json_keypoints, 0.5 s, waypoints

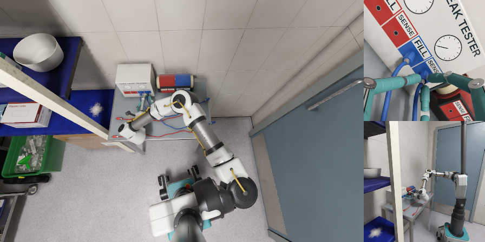R 698 56 66, 92 -34 -21, -21 -86 47, 12, tips 0 -13 199, 11 6 200, -9 7 199. Base. Camera 148 -18 945, 34 -10 -93, -28 -96 0
{"arm": {"points": [588.0, 96.7, 91.6, 701.2, 69.3, 58.5, 694.5, 41.9, 73.6], "thumb": [0.0, -13.0, 199.4], "index": [11.1, 6.3, 199.8], "middle": [-9.4, 6.5, 199.5]}, "base": [0.0, 0.0, 0.000]}

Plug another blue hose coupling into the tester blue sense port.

{"arm": {"points": [582.5, 98.1, 99.0, 696.5, 73.6, 64.6, 688.2, 40.3, 83.0], "thumb": [0.0, -17.0, 199.3], "index": [12.4, 7.4, 199.8], "middle": [-13.8, 7.4, 199.2]}, "base": [0.0, -0.5, 0.000]}
